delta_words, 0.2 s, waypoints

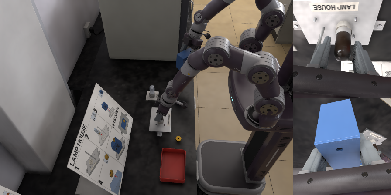R 175 837 1037, -31 93 -21, 56 0 -83, 58. L 21 985 763, -29 95 9, -31 0 -95, 44. Base. Camera 1047, -3 74 67, 100 4 0

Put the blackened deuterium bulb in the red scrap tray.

R up 1 close 10 L near 1 tipaway 0 close 12 B500500500
